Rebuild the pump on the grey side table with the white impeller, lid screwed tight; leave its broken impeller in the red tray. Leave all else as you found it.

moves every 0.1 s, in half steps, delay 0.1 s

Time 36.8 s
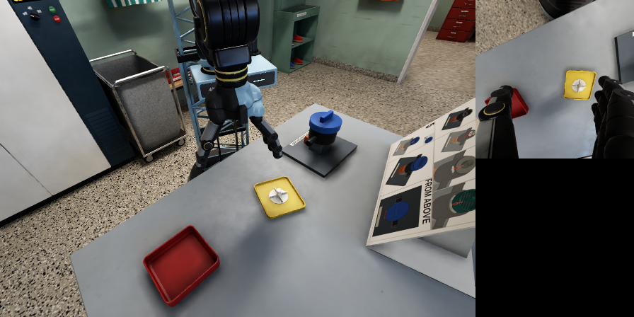C542 R495586350500600500595500531152t500408676i530590678m500590678r470590678e464451440

hold
R508498506500512500500t500503500i500497500m500497500r500497500
R522494513500532500500t500507500i500493500m500493500r500493500
R538490523500552500500t500510500i500490500m500490500r500490500
R549490529500568500500t500510499i500490499m500490499r500490499
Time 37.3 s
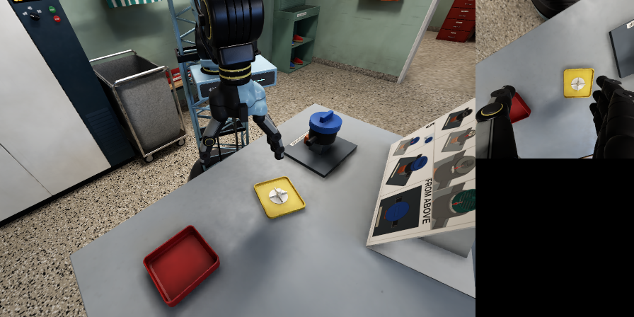C542 R499585352500600500599500511145t500415677i530583679m500583679r470583679e467450442

R554490532500578500500t500509499i500490499m500490499r500490499
R555488534500582500500t500507500i500490500m500490500r500490500
R555486534500580500500t500507500i500495500m500495500r500495500
R555488534500578500500t500507500i500496500m500496500r500496500
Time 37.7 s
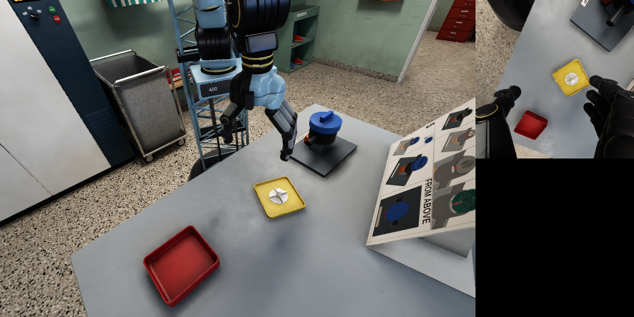C542 R510583359500600500590500456123t500424676i530571678m500571678r470571678e475447448

R554488532500578500500t500503501i500496500m500496500r500496500
R554488532499580498500t500496499i500499500m500499500r500499500
R552488532499578498500t500499499i500499500m500499500r500499500
R552490532502576499500t500502499
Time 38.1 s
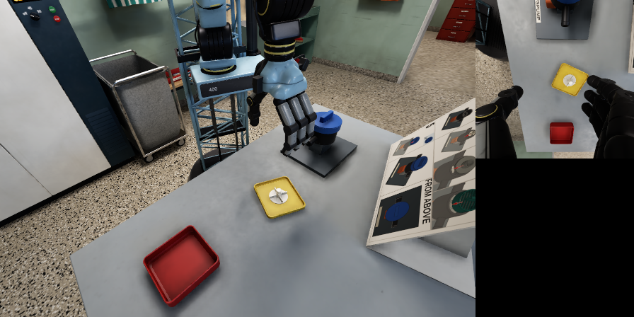C542 R521580366500600499552499415120t500425676i530569678m500569678r470569678e481445454

R554490532502576499500t500512501i500494501m500494501r500494501
R553488530500576500500t500503500i500501500m500501500r500501500
R552488532500576500500i500501500m500501500r500501500
R551488530499576498500
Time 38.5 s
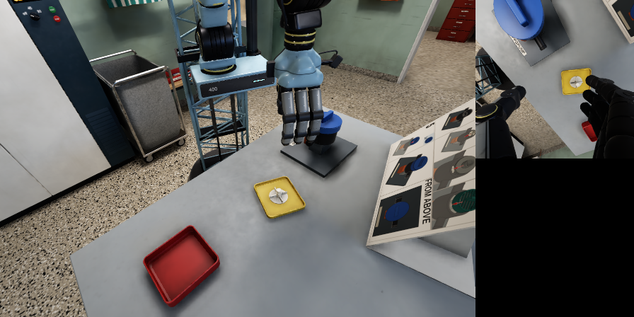C542 R531578373500600500501500400114t500431676i530567678m500567678r470567678e487444458

R551490530499576498500
R552488532500576500500
R552488532502576499500
R553490530502576499500
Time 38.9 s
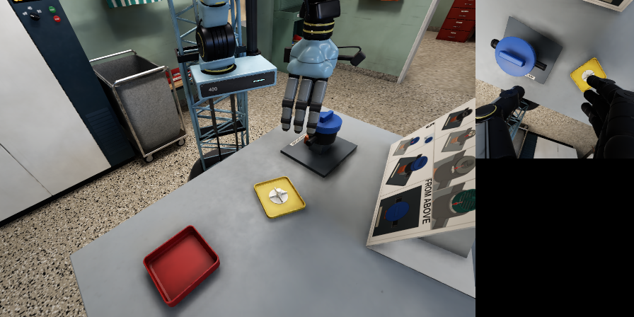C542 R542576379500600500449500414115t500429676i530568678m500568678r470568678e491444462

R551490530499576498500
R551488530500576500500
R551488530500576500500
R551490530500576500500
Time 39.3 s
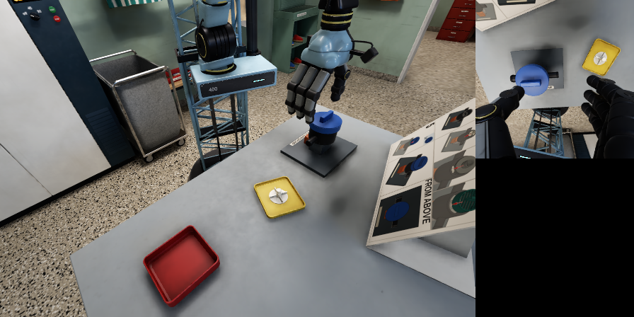C542 R552573386500600500412500453115t500429676i530568678m500568678r470568678e494443465

R551490530499576498500
R549490531499572498500
R543500525502562499500
R535512519502550499500
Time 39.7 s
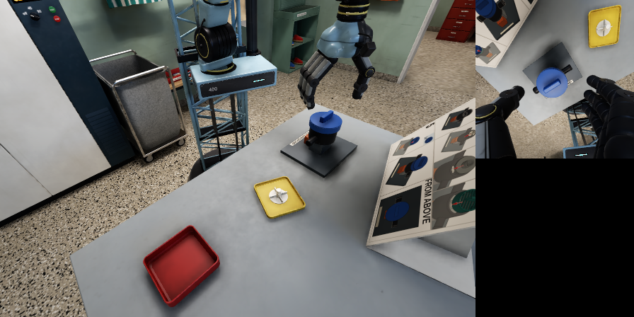C542 R562572392500600500400500502115t500429676i530568678m500568678r470568678e498443468

R521528512500530500500
R508534506500512500500
R501526502
hold
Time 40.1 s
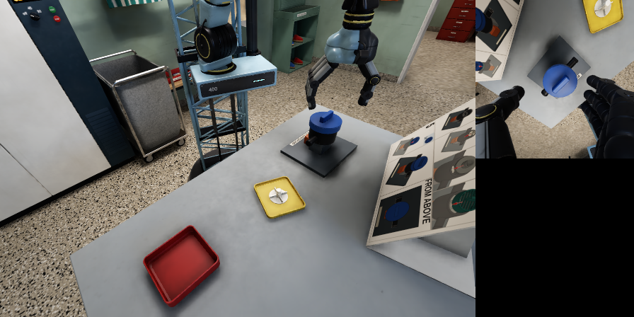C542 R565577394500600500401500516115t500429676i530568678m500568678r470568678e501444467

hold
hold
hold
hold
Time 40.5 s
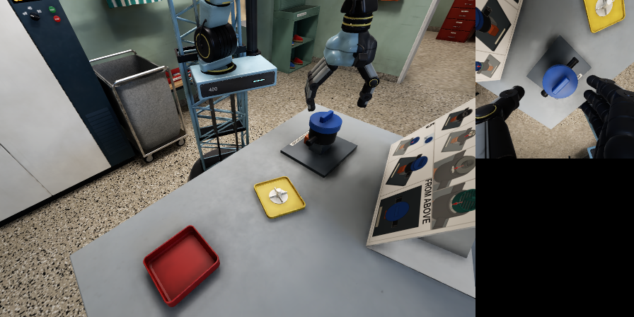C542 R565578394500600500401500516115t500429676i530568678m500568678r470568678e501445466

hold
R496500499500520500500t500504500i500497500m500497500r500497500
R492500501500540500500t500503500i500499500m500499500r500499500
R487500505500556500500t500513501i500494501m500494501r500494501
R486500507500564500500t500502500i500498500m500498500r500498500
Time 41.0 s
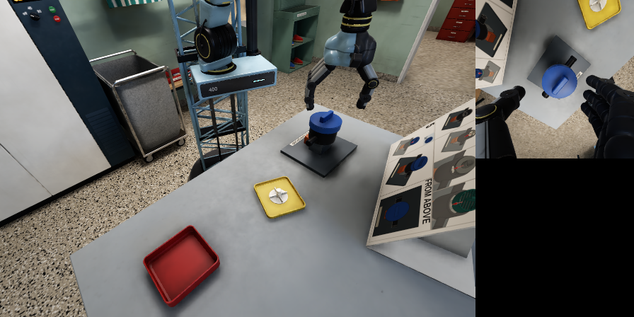C542 R564578394500600500406500533111t500432676i530566678m500566678r470566678e501444467

R487502505500560500500t500504500i500497500m500497500r500497500
R491508503500548500500t500513500i500492500m500492500r500492500
R494526502500530500500t500498500i500500499m500500499r500500499
R496546501i500502500m500502500r500502500
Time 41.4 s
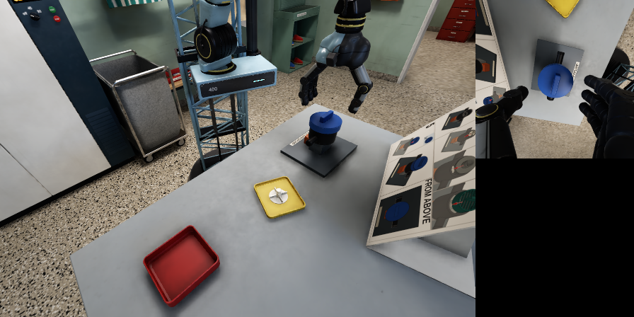C542 R562579395500600500424500564100t500439676i530562678m500562678r470562678e502444469

R497558499
R500560500500500500500
R500548500
R500534500t500503500i500499500m500499500r500499500
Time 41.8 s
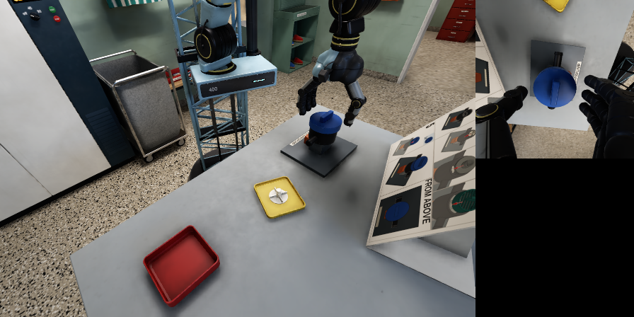C542 R561591395500600500428500569106t500435676i530564678m500564678r470564678e507447464

R500516500t500507500i500495500m500495500r500495500
Rt500510500i500492500m500492500r500492500
Rt500510500i500490500m500490500r500490500
Ri500489500m500489500r500489500
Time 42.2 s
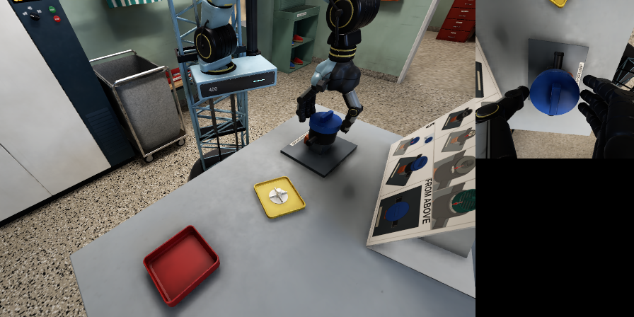C542 R562594395500600500428500569093t500442676i530558678m500558678r470558678e508447463

Rt500494500i500496500m500496500r500496500
Rt500505500i500498500m500496500r500498500
Rt500517498i500494499m500491499r500494499
Rt500528497i500489499m500485499r500489499
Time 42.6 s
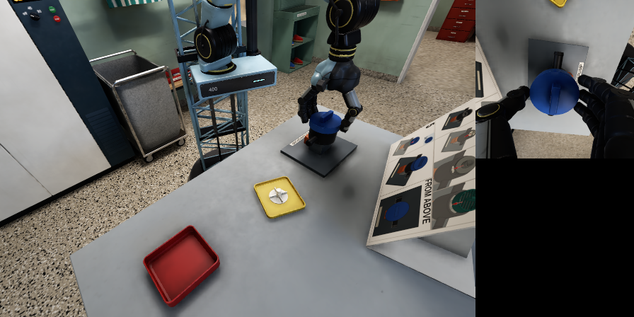C542 R561594395500600500427500569091t500441677i530551678m500555678r470551678e508447463

Rt500524497
Rt500530495i500487498m500475497r500484498
hold
hold
R498498501500494500500t500530495i500489499
